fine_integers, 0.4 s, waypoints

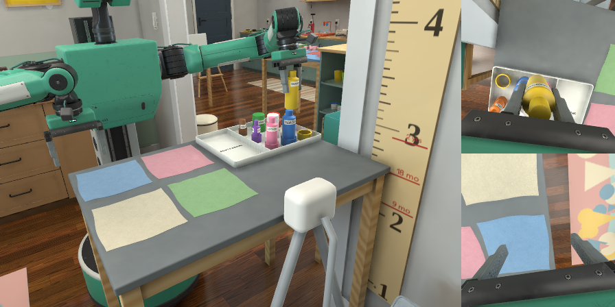R 450 -219 131, 0 0 -100, 0 -100 0, 110. L 577 435 228, 18 -1 -98, 0 -100 1, 43. Base. Camera 1374 -317 489, -77 49 -41, 55 83 -5
45030,-21859,13127,31415,-9,-41,11000,57686,43538,22836,31213,26,2791,4322,0,0,0

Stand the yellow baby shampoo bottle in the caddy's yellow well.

45019,-21846,13138,31415,-8,-23,11000,53776,53296,22094,31245,44,2779,3347,-1,-2,1
